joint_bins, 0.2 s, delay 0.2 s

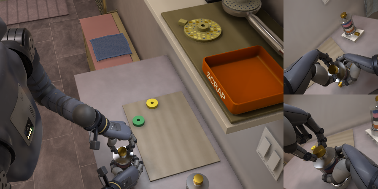R joints -5 13 -42 93 64 -20 12, 353 111 81, -15 90 -42, 99 16 0, 59, tips 16 8 124, 21 80 125, 5 83 125, -12 84 122, -27 81 110. L joints -2 23 -44 134 -15 -95 53, 351 107 156, 0 0 -100, -99 -12 0, 27, tips 15 -25 124, 23 -68 125, 6 -67 125, -10 -40 66, -21 -39 59. Torso joints 904. Camera 379 -590 1140, 5 70 -72, 100 -9 -2

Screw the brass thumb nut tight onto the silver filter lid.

128 127 128 128 127 128 128 117 128 128 128 128 128 128 128 128 128 128 128 128 128 128 128 134 155 131 132 172 162 96 24 128 118 126 128 132 127 128 132 126 128 128 126 128 128 126 128
